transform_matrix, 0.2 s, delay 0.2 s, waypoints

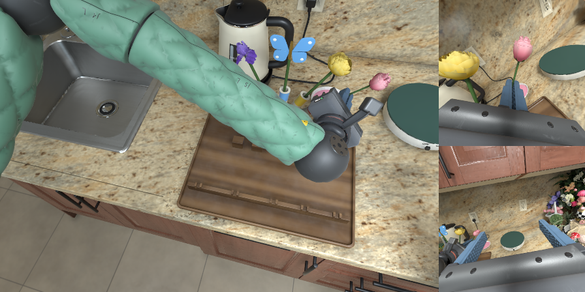R 537 -553 353, 100 2 -7, 3 -100 7, 110. L 766 -272 168, 96 -14 -24, -26 -71 -65, 3. Camera 296 -197 631, 48 25 -84, 36 -93 -7
right matrix: 0.070 0.027 0.997 0.537 0.068 -0.997 0.023 -0.553 0.995 0.066 -0.072 0.353; gripper: 0.110
left matrix: 0.085 -0.263 0.961 0.766 -0.686 -0.715 -0.136 -0.272 0.723 -0.648 -0.241 0.168; gripper: 0.003

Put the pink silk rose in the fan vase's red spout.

right matrix: 0.069 0.027 0.997 0.536 0.070 -0.997 0.022 -0.553 0.995 0.068 -0.071 0.353
left matrix: 0.084 -0.269 0.959 0.763 -0.689 -0.711 -0.139 -0.259 0.720 -0.649 -0.245 0.154; gripper: 0.005
